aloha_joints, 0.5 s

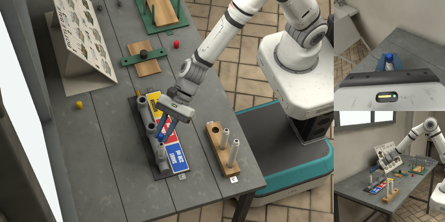R joints -12 26 116 122 26 39, 662 216 168, 64 52 -56, 63 -78 0, 20. Torso joints 499. Base. Camera 937 976 1617, -19 -49 -85, -94 34 1
[-0.213, 0.459, 2.018, 2.134, 0.457, 0.681, 0.18, 0.499, 0.000, 0.000, 0.000]

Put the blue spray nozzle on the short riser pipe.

[-0.223, 0.485, 2.025, 2.216, 0.473, 0.605, 0.00, 0.499, 0.000, 0.000, 0.000]
